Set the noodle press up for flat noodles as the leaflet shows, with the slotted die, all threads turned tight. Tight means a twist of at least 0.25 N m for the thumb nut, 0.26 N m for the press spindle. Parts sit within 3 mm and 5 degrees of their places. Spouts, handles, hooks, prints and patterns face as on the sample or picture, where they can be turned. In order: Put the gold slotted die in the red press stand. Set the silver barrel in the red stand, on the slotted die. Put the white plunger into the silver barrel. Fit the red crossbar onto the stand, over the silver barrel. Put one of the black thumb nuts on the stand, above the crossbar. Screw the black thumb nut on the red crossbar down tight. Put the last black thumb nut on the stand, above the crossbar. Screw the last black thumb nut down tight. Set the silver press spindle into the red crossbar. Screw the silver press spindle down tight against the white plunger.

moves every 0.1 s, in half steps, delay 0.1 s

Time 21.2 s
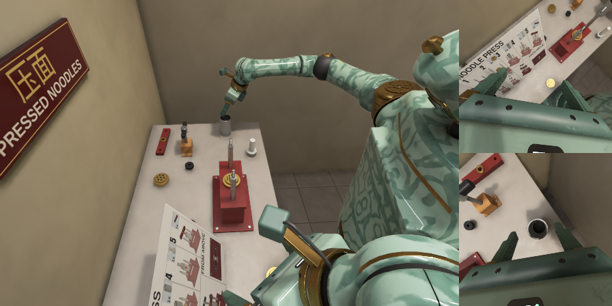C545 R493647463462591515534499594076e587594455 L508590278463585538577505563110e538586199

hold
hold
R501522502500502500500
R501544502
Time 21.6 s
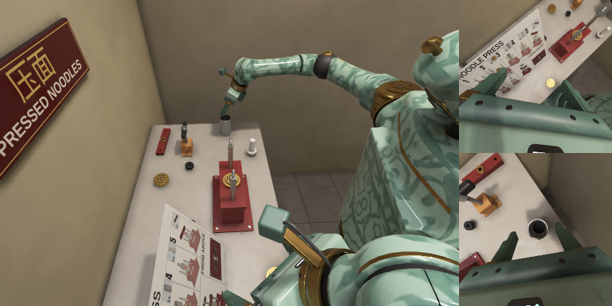C545 R493647463462591515534499594076e587593455 L509590278463585538577505563110e538586199

R498550501497502500500
R500544500
R502538499
R503534500
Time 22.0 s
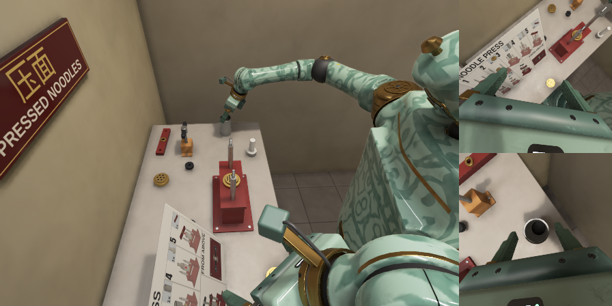C545 R493657464462592514535500594076e586596455 L508590278463585538577505563110e538586199

R500532500
R500528500
R502516499
R502504499
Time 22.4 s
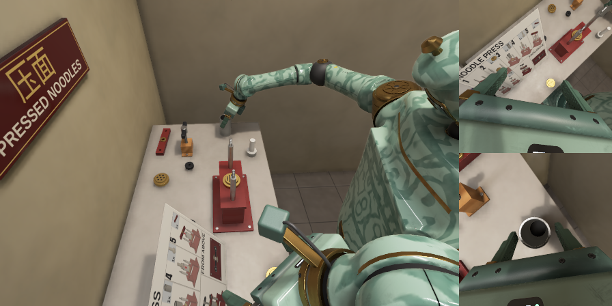C545 R493664464462592514535500594076e585599454 L508590278463585538577505563110e538586199

hold
R500498500500500500471
hold
hold
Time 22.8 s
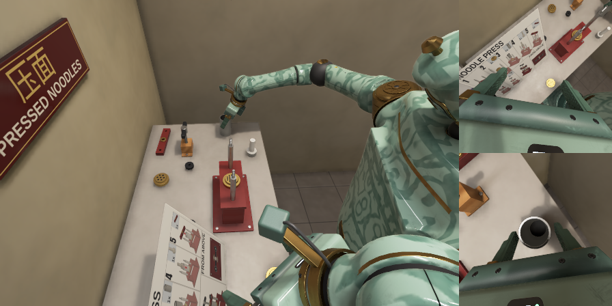C545 R493664463462592514535500594058e585599454 L508590278463585538577505563110e538586199

hold
hold
R502498499500500500492
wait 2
R503474495
R506450485
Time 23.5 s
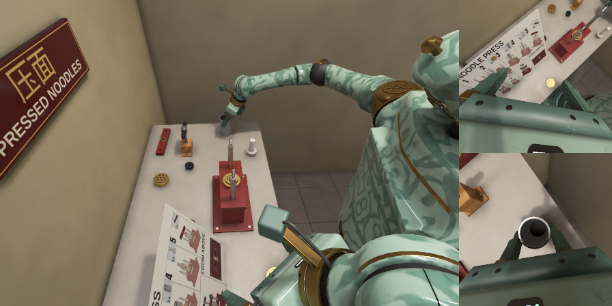C545 R493664464462592515536500593054e585599454 L508590278463585538577505563110e538586200

R513432460501496502500
R526430431501492502500
R530438412500490500500
R532448405498488501500
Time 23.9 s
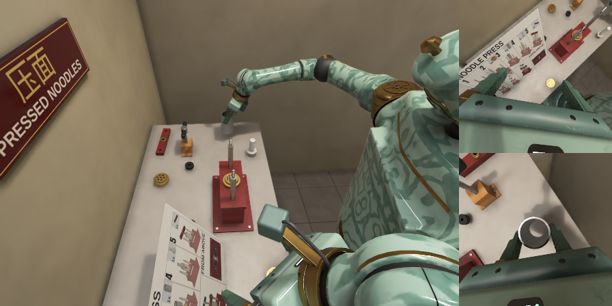C545 R496653455462592514533499594054e589595456 L508590278463585538577505563110e538586200

R532454402498488501500
R532452402500486500500
R531452400500486500500
R531454400498486501500
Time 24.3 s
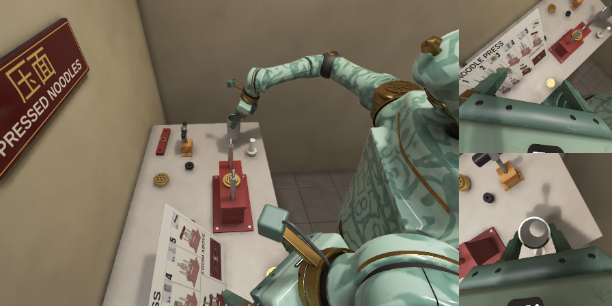C545 R503644434462592510524499597054e591592457 L508590278463585538577505563110e538586200

R534454401498486501500
R534454401498486501500e472480492
R531454400500488500500e463478490
R530456399500488500500e453480485
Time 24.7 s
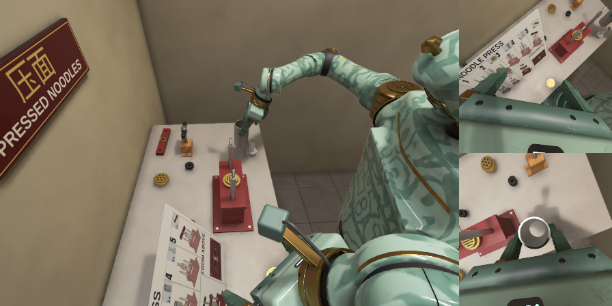C545 R509635413461592506515500599054e587589456 L508590278463585538577505563110e538586200

R527458396498486501500e444478477
R522460395498486501500e433474470
R515464393500486503500e424474462
R505470394500486503500e418472449
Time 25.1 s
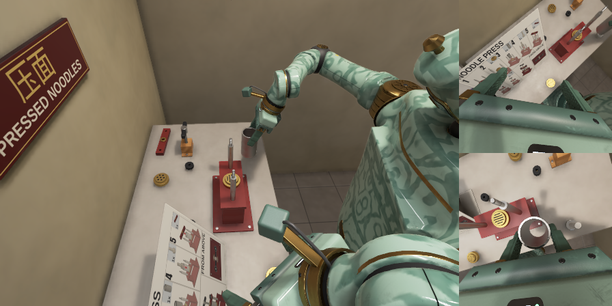C545 R515626391460592502505500600054e575585451 L509590278463585538577506563110e538586199

R487482401498488501500e420478442
R469494416498492501500
R463506447
R467510476501498502500
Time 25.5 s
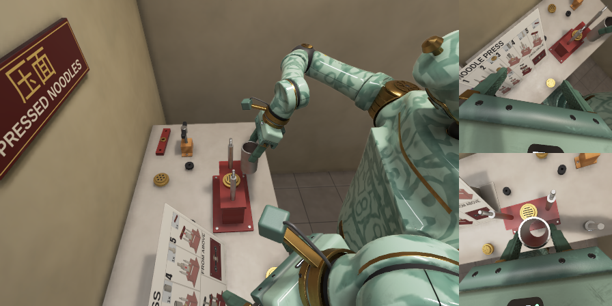C545 R512624370460591498497500600054e557581439 L508590278463585538577506563110e538586200

R478506492
R490500498
hold
R500496500
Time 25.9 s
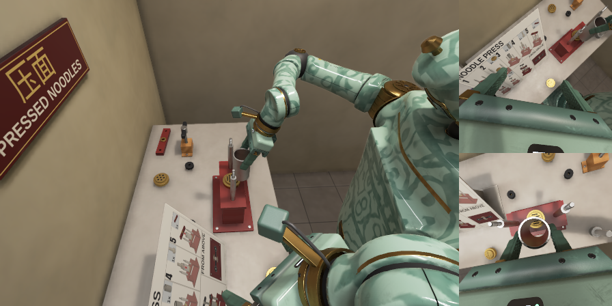C545 R506626367459591499496500600054e553582435 L508590278463585538577505563110e538586200

hold
hold
hold
R483498499498500501500
R466502497
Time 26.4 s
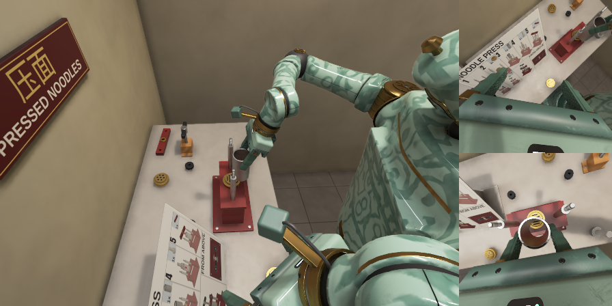C545 R506626367459591499496500600054e553583435 L508590278463585538577505563110e538586199

R466510497
R477514498500500503500
R490512498
R499510498
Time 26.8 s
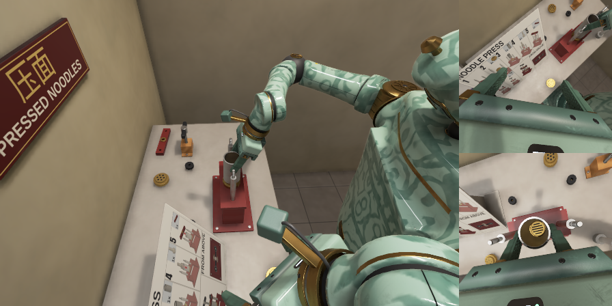C545 R499629366458591498496500600054e551586433 L508590278463585538577505563110e538586199

R502510499
R503510500
hold
hold
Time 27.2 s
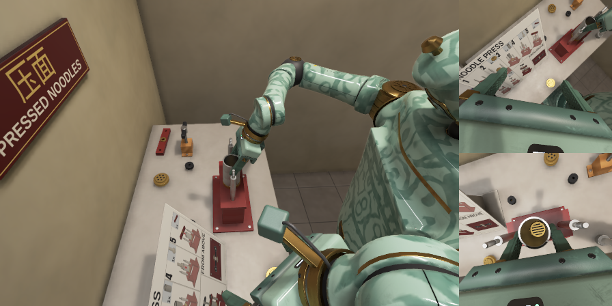C545 R499632366458591498496500600054e551588433 L508590278463585538577505563110e538586199

hold
R503496500
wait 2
R500496500
R500498500500500500510
R500498500500500500508
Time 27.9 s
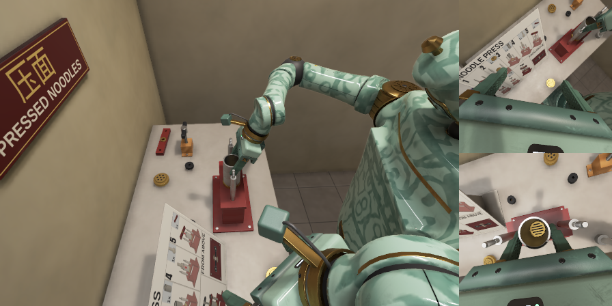C545 R499632366459591498496500600054e551588433 L508590278463585538577505563110e538586199

hold
hold
hold
hold
R511484501
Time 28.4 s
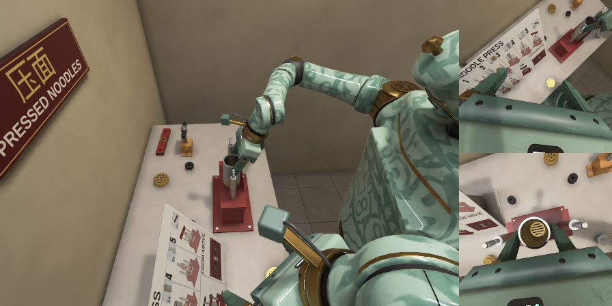C545 R499632366459591498496500600062e551588433 L508590278463585538577505563110e538586199

R518466503
R525456511
R528458524
R528480555502502496500
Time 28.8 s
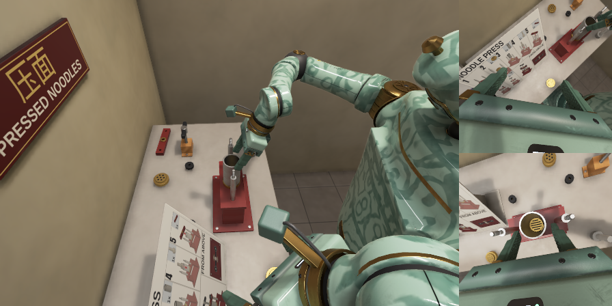C545 R503624368458591498496500600062e553584435 L508590278463585538577505563110e538586199

R530506582504504492500
R529524596504504489500
R526530599504504489482
R526532596504506486500
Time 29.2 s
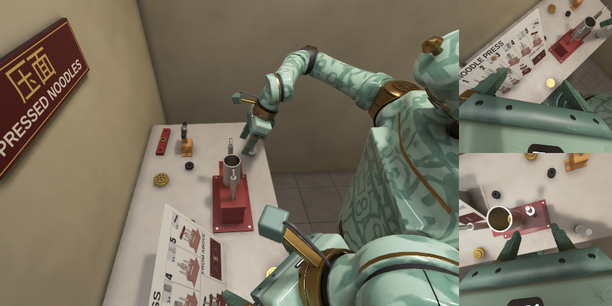C545 R509626386464593501498499600062e565583445 L508590278463585538578505563110e538586199

R526534596504506483500
R526536596502504480500
R527540595499504477500
R529544590498504476500
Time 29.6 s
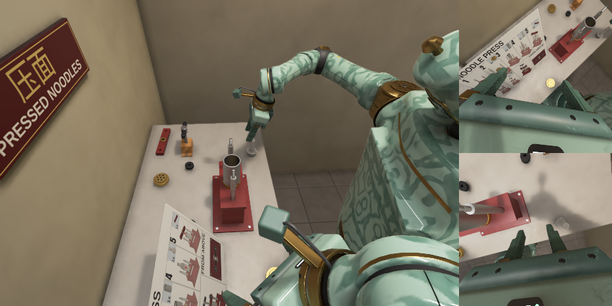C545 R515634407476597503501497600044e580587453 L508590278463585538577505563110e538586199

R527552585498504473500
R524560572498504476500
R519564557498504479500
R511554535500502487500
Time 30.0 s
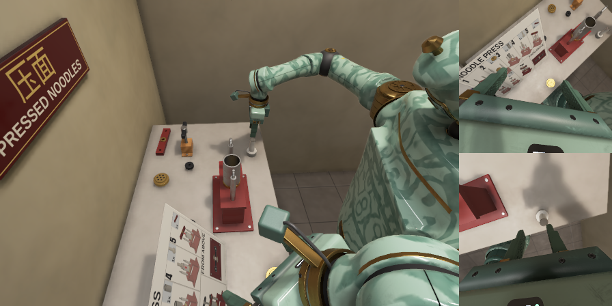C545 R521647424495600501504499600044e588590456 L508590278463585538577505563110e538586199

R504538515500500494500
R503522503
R501510502
hold
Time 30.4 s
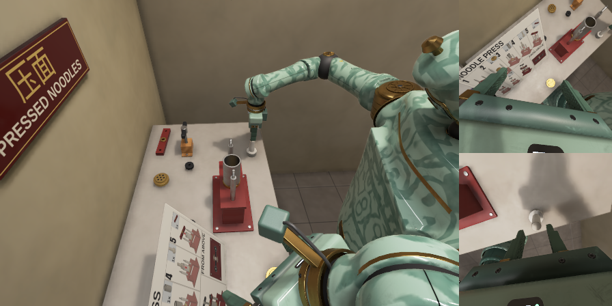C545 R522654427500600500504500600044e588593456 L508590278463585538577505563110e538586199

R500500500
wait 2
R503516500500502500500
R504530502
R501532502
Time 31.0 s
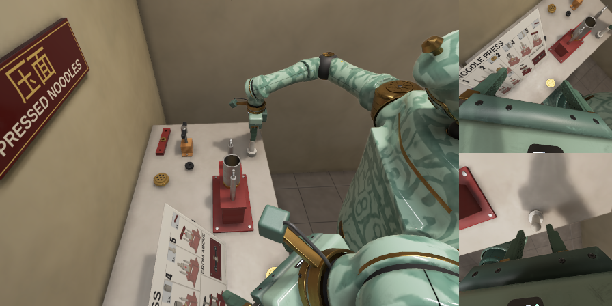C545 R522656428500600501505499600044e588594456 L509590278463585538577505563110e538586199

R500526500
R502516499
hold
hold
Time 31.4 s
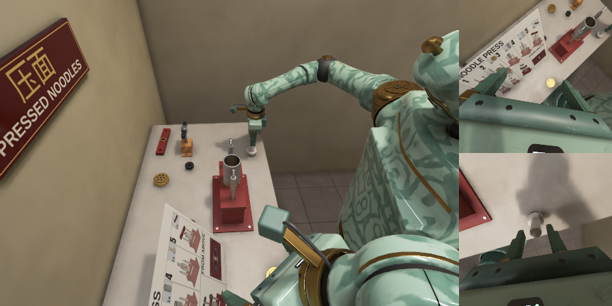C545 R522662428500600501505499600044e588596455 L508590278463585538577505563110e538586199

R500498500500500500471
hold
hold
hold
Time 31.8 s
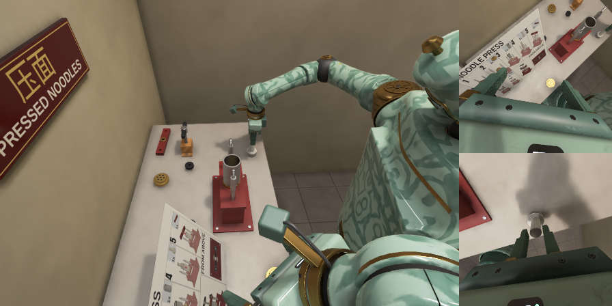C545 R522662428500600501505499600022e588596455 L508590278463585538577505563110e538586199

hold
R501498502500500500492
hold
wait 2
R500474497501500502500
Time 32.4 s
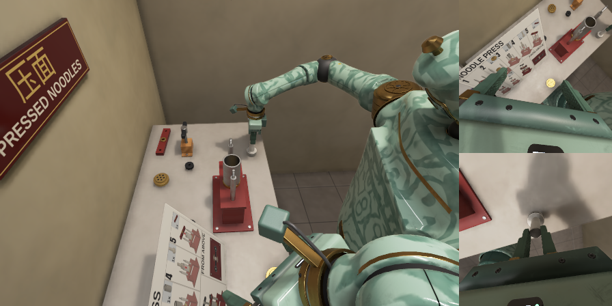C545 R522662428500600501505499600022e588596455 L508590278463585538577505563110e538586199

R499448493501500504500
R498426479501500510500
R493414464503500516500
R492412450504500523500
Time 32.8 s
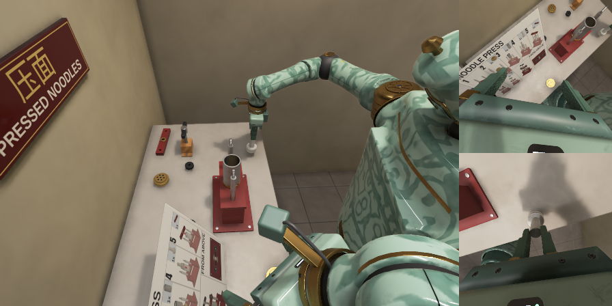C545 R521652426496600501505499600022e589593456 L508590278463585538577505563110e538586199

R488416439505500527500e496470501
R489420434503500526500
R489422428502500521500
R491426424503500516500
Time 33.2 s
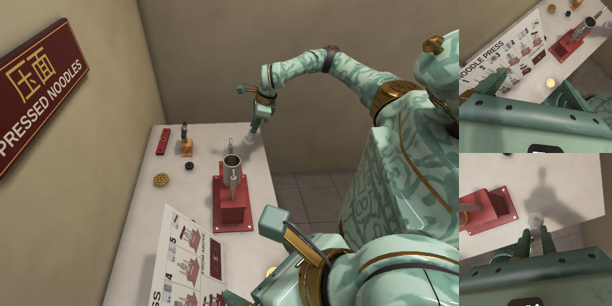C545 R519633413477597505506496600022e588587456 L509590278463585538577505563110e538586199

R492428423502500509500
R492430423500500500500
R492432423498500494500
R490434420497500487500
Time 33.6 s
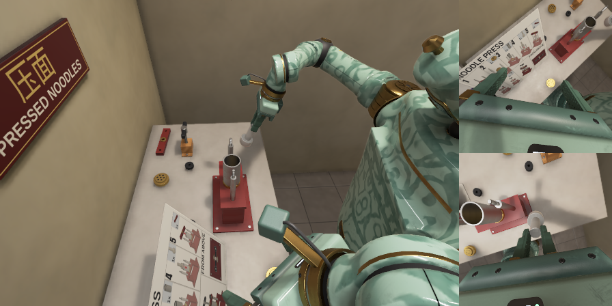C545 R517618396470595506506496600022e575578451 L509590278463585538577506563110e538586199

R487436419496500483500
R480442417496500477500
R469450419495500473500
R452468431494500474500
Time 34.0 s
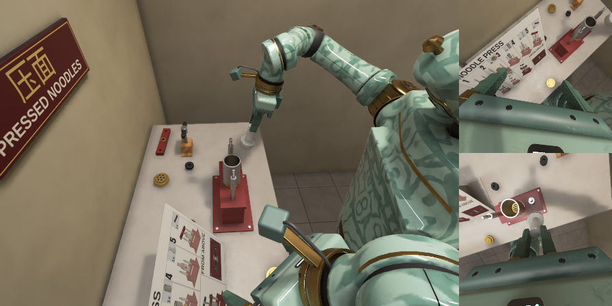C545 R514604379483598504506497600022e559564437 L509590278463585538577506563110e538586199

R442488444495500481500
R449504467497500490500
R463512487
R479510497
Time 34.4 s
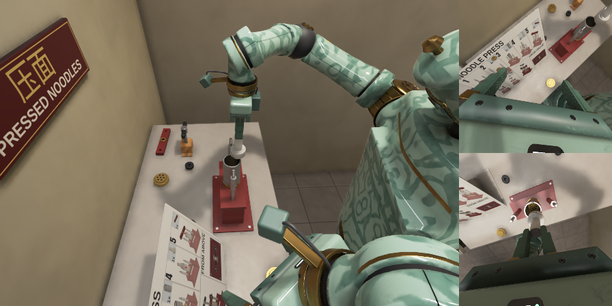C545 R502600366499600501506499600022e547560422 L508590278463585538577506563110e538586199

R492504499500500500500
R497502500
R498500501
hold
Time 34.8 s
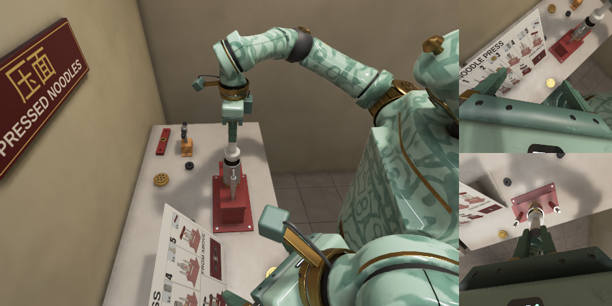C545 R499602366499600500506500600022e546562420 L508590278463585538577505563110e538586199

hold
hold
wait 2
R500512500497500500500
R500524500
